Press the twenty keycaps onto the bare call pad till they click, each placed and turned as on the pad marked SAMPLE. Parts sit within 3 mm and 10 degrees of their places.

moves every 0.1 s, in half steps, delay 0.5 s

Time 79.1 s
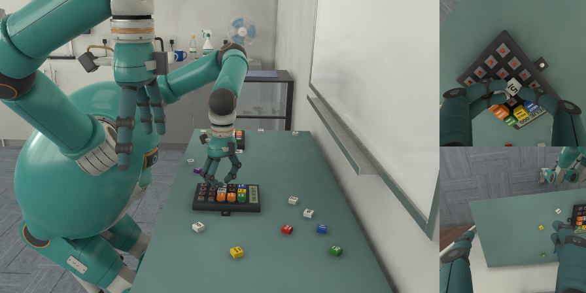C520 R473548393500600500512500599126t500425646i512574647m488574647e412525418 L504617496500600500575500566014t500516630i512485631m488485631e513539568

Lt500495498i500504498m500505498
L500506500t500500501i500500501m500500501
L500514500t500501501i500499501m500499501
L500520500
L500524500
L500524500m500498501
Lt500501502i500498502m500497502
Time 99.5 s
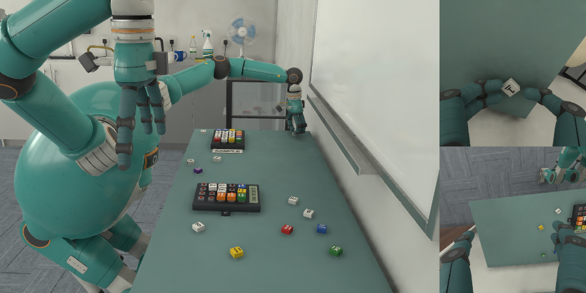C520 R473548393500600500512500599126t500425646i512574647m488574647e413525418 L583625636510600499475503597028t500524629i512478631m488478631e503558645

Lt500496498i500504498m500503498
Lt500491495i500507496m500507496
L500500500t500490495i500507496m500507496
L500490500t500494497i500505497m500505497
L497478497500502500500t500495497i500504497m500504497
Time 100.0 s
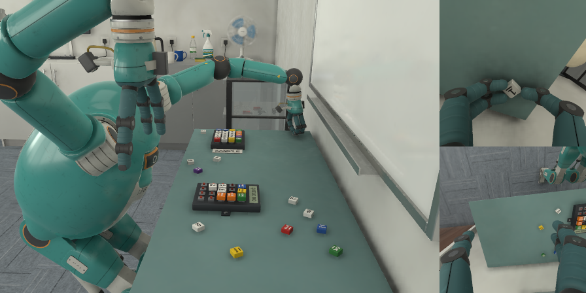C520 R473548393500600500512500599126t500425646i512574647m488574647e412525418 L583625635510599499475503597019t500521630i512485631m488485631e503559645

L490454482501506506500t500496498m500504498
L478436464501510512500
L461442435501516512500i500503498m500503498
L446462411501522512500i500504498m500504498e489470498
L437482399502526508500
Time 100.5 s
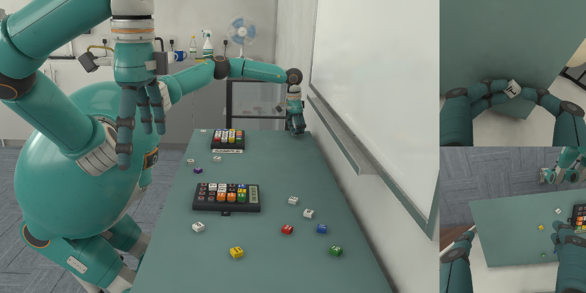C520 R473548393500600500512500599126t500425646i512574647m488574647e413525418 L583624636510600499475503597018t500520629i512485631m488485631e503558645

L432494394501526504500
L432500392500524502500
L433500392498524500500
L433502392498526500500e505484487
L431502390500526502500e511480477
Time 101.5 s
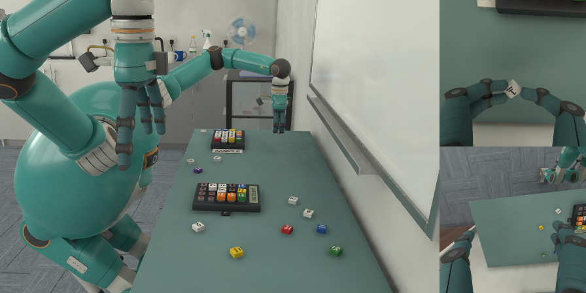C520 R473548393500600500512500599126t500425646i512574647m488574647e412525418 L556611593501600500511500599018t500520629i512485630m488485631e500548643

L431500390500524502500e534482423
L431500390500524502500e532480413
L433500392498526500500e527484408
L432500392498526500500e520482404
L432500392498526500500
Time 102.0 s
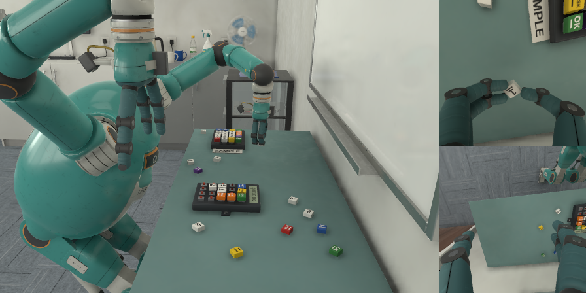C520 R473548393500600500512500599126t500425646i512574647m488574647e413525418 L535611560501600500537499593018t500520629i512485630m488485631e508542628

L433498392498526500500
L434500394500526500500
L438506403500524500500
L448510419498520500500
L468510448498514500500
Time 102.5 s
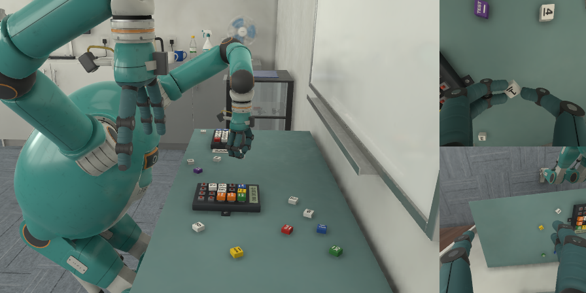C520 R473548393500600500512500599126t500425646i512574647m488574647e413525418 L517611533500600500556499583018t500520629i512485630m488485631e514538607

L484508475
L494506491498502500500
hold
hold
hold
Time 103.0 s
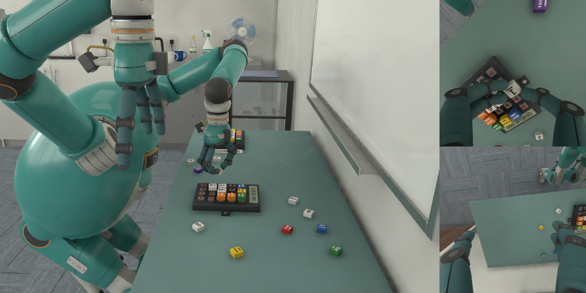C520 R473548393500600500512500599126t500425646i512574647m488574647e412525418 L499613505500600500575499567018t500520629i512485630m488485631e515537575

hold
L500512502500490500500
L499522504500482500500
L499522504
L500514502500496500500
L500508500
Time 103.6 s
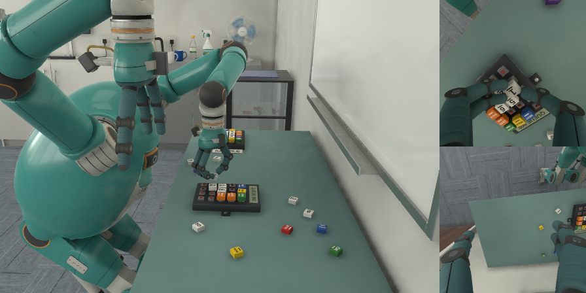C520 R473548393500600500512500599126t500425646i512574647m488574647e412525418 L498613503500600500576500565018t500520629i512485630m488485631e515538574

hold
hold
Lt500498499i500501499m500502499
L500500500t500499500i500499500m500500501
L500498500t500501500m500499500
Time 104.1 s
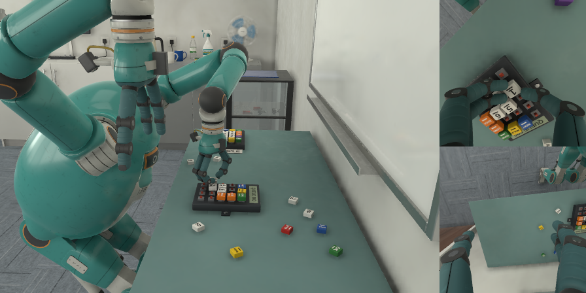C520 R473548393500600500512500599126t500425646i512574647m488574647e412525418 L498618504500600500570500571018t500520629i512485630m488485631e515539574

L500494498
L499492496i500498500m500498500
Lt500499500i500497500m500498500
Lt500498500
hold
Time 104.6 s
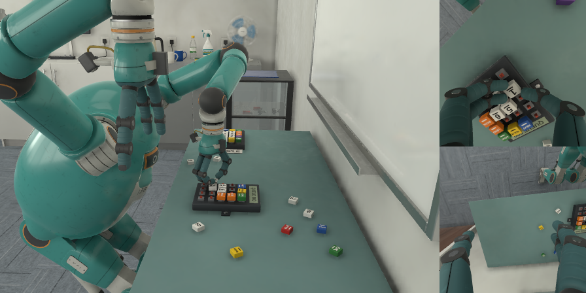C520 R473548393500600500512500599126t500425646i512574647m488574647e412525418 L498618504500600500570500572018t500520629i512485630m488485630e515539574

hold
Lt500494500i500505500m500505500
hold
Li500505500m500505500
Lt500497500i500504500m500504500
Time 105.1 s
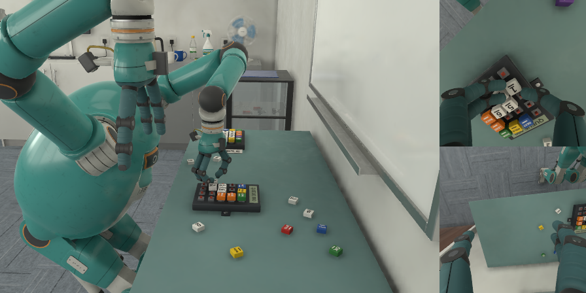C520 R473548393500600500512500599126t500425646i512574647m488574647e412525418 L498617503500600500570500572020t500520629i512482630m488482631e515539574

Lt500500499i500501499m500501499
Lt500496497i500504498m500504498
Lt500500499i500501500m500501500
Lt500497499i500503499m500503499
Lt500500502i500500501m500499501
Lt500499500i500501500m500501500
L500504500t500501501i500499501m500499501
L500510500
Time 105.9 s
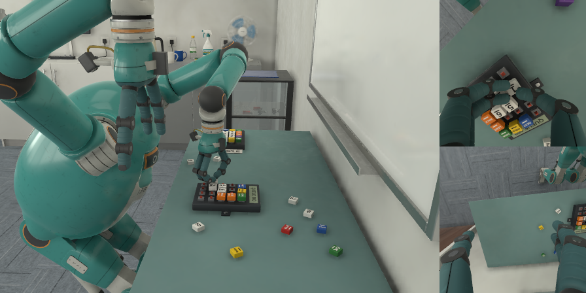C520 R473548393500600500512500599126t500425646i512574647m488574647e412525418 L498617503500600500570500572005t500512628i512489629m488490629e515539574

L500518500
L500522500t500500501
L500524500m500499501
Li500499502m500498502
L500522500t500500501i500499501m500499501
Lt500498500i500501500m500501500
Lt500496499i500502500m500502500
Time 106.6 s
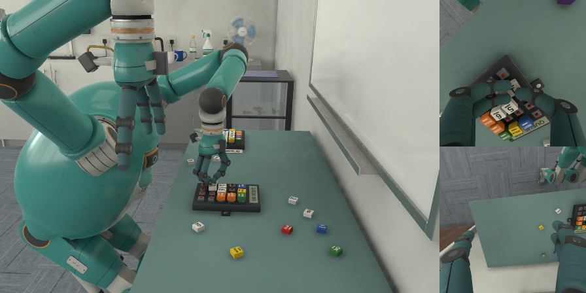C520 R473548393500600500512500599126t500425646i512574647m488574647e412525418 L498618503500600499570500572004t500512628i512490629m488490629e515539574

L502512502t500498500i500500501m500500501
L502496502t500507504i500492503m500492503
L502484502t500516505i500486503m500486503
L500478500t500517503i500483502m500483502
L500474500
L500468500e489478505
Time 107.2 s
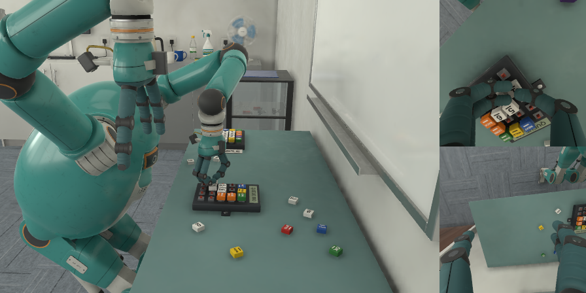C520 R473548393500600500512500599126t500425646i512574647m488574647e412525418 L497619503500600499570500571000t500509626i512492628m488492627e515540573

L500470500m500497500e491482504
L498482500t500501499e497492503
Le500500500
L500500500
hold
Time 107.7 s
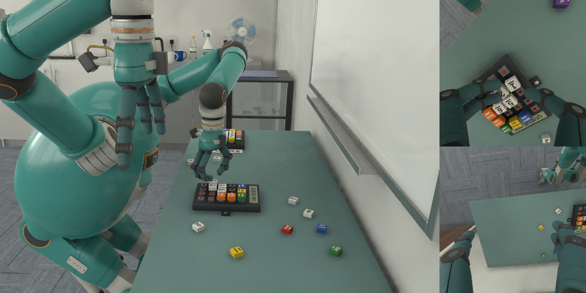C520 R473548393500600500512500599126t500425646i512574647m488574647e412525418 L498614503500600500570500572035t500527630i512475631m488475630e515538574

hold
hold
B498497503
B496492507
B493486512
B491481517
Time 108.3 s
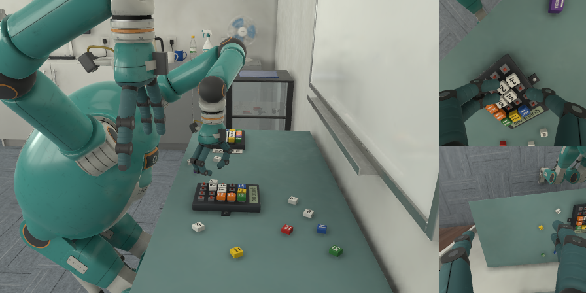C520 R473548393500600500512500599126t500425646i512574647m488574647e413525418 L498610503500600500570500572038t500528629i512473631m488473630e513535575

B488476521
B486472525
B485469528
B484466530
B483464531
B483464532
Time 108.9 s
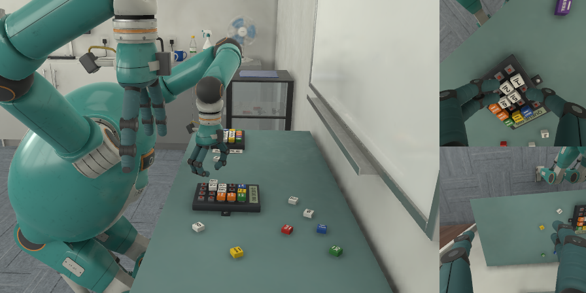C520 R475548390500600500509500600126t500425646i512574647m488574647e413525413 L496610501500600500567500574038t500528629i512473631m488473630e509536573

B483464532
B483465531
B484467530
B486470527
B487473524
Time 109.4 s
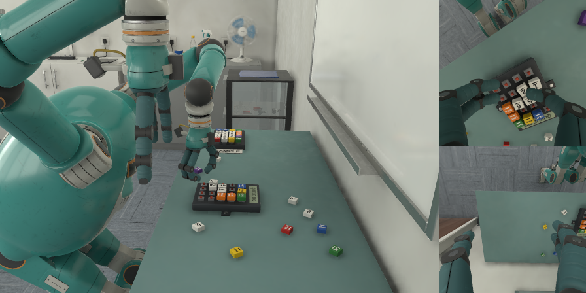C520 R480548381500600500498500600126t500425646i512574647m488574647e416525398 L489610494500600500559500581038t500528629i512473631m488473630e494536567

B489478520
B492483515
B494488510
B497494506
hold
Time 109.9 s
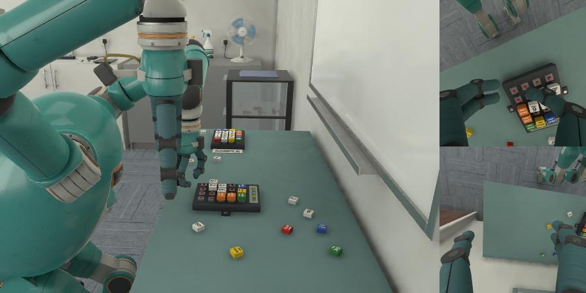C520 R487548372500600500487500599126t500425646i512574647m488574647e422525381 L483610485500600500549500587038t500528629i512473631m488473630e480535559

hold
hold
hold
hold
L501500496500506500500
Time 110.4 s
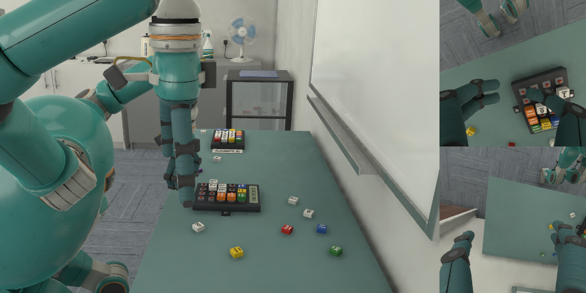C520 R490548368500600501481499598126t500425646i512574647m488574647e425525374 L480610481500600500545500589038t500528629i512473631m488473630e473535554

L504500489500518500500
L510500471500542500500
L519500455500564500500
L524500440500578500500
L526502433502588500500
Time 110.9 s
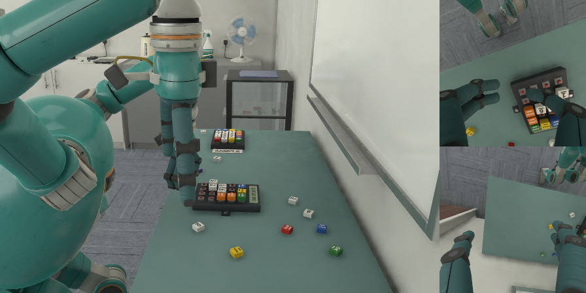C520 R490548369500600500481500598126t500425646i512574647m488574647e425525374 L480610481500600500545500589038t500528629i512473631m488473630e473535554

L526506431502590500500
L525516435500586500500
L520536449500572500500
L513552464500552498500
L506546482500528498500
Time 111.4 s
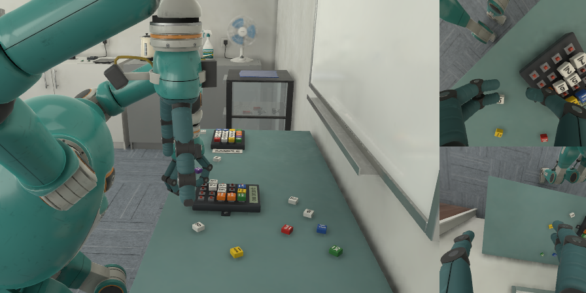C520 R490548369500600500481500598126t500425646i512574647m488574647e425525374 L484610472500600500579500561038t500528629i512473631m488473630e476541546

L503528495498510498500
L502512500
L500504500500500500500
hold
hold
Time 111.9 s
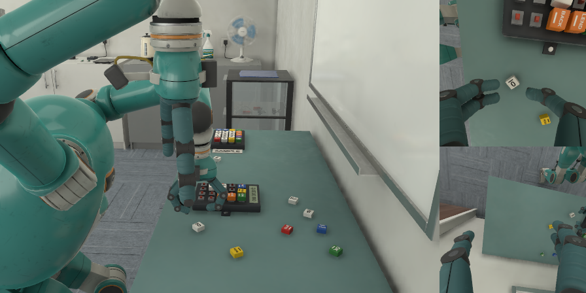C520 R490548369500600500481500598126t500425646i512574647m488574647e425525374 L490617456500600500600500495038t500528629i512473631m488473630e479552530

hold
hold
hold
L502510500500502500500t500494500i500505500m500505500
L504520499
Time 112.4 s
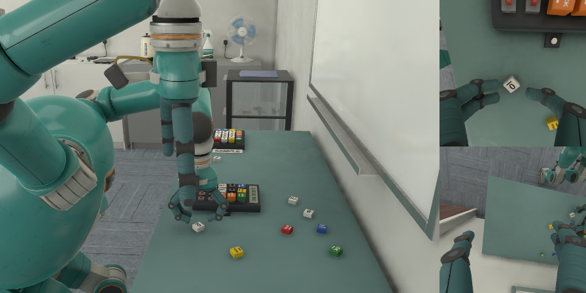C520 R490548369500600500481500598126t500425646i512574647m488574647e425525374 L490621456500600500599500490038t500528629i512473631m488473630e479555529

L504522499i500505500m500505500
L502516500i500505500m500505500
Li500505500m500505500
Lt500498500i500505500m500505500
Lt500497500i500505500m500505500
Lt500496500i500505500m500505500
Lt500496500i500505500m500505500
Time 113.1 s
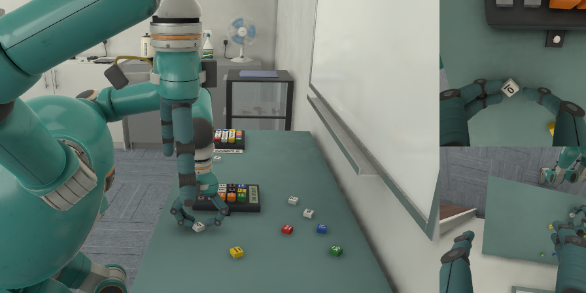C520 R490548369500600500481500598126t500425646i512574647m488574647e425525374 L490625455500600500599500489027t500522629i512478631m488478630e480557529

Lt500499499i500502499m500502499
L500502500t500494496i500506496m500505496
Lt500489493i500509494m500509494
Lt500488493i500510494
Lt500487494i500512494m500511495
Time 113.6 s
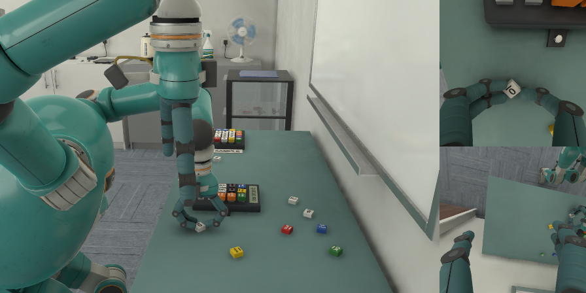C520 R490548369500600500481500598126t500425646i512574647m488574647e425525374 L490625455500600500599500489018t500520630i512484631m488484631e480557529

L500496500t500489495i500510495m500509496
L500486500t500491496i500508496m500508497
L500466510500494500500t500492496m500507497
L500444529500482500500t500493497i500507497m500506497
L500438555500468500500i500506497
